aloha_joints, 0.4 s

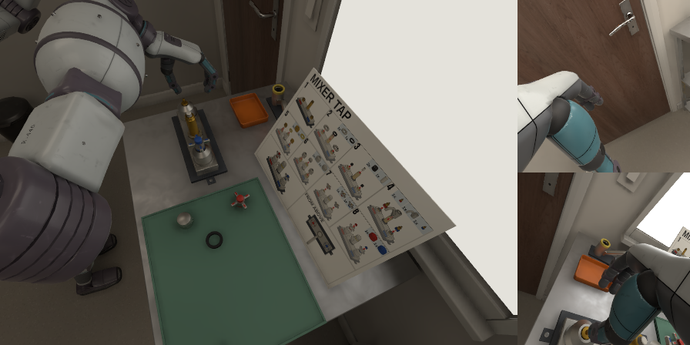R joints 144 31 -94 109 68 -89 90, 763 -11 147, 2 1 -100, 98 -22 2, 63, tips 22 17 153, 34 100 154, 9 100 154. L joints 91 67 -19 108 69 -97 24, 705 475 205, 0 0 -100, -100 0 0, 119, tips 22 14 152, 30 -130 154, 6 -130 154. Torso joints 276. Base. Camera 691 -611 618, 23 47 -85, 91 -41 2
[1.589, 1.165, -0.332, 1.885, 1.204, -1.690, 0.423, 1.00, 0.022, 0.014, 0.152, 0.030, -0.130, 0.154, 0.006, -0.130, 0.154, 2.510, 0.547, -1.647, 1.899, 1.184, -1.554, 1.571, 0.53, 0.022, 0.017, 0.153, 0.034, 0.100, 0.154, 0.009, 0.100, 0.154, 0.276, 0.000, 0.000, 0.000]

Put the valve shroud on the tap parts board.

[1.590, 1.164, -0.332, 1.885, 1.203, -1.692, 0.423, 1.00, 0.022, 0.014, 0.152, 0.030, -0.130, 0.154, 0.006, -0.130, 0.154, 2.490, 0.526, -1.659, 1.975, 1.180, -1.653, 1.757, 0.52, 0.022, 0.016, 0.153, 0.034, 0.100, 0.154, 0.009, 0.099, 0.154, 0.276, 0.000, 0.000, 0.000]
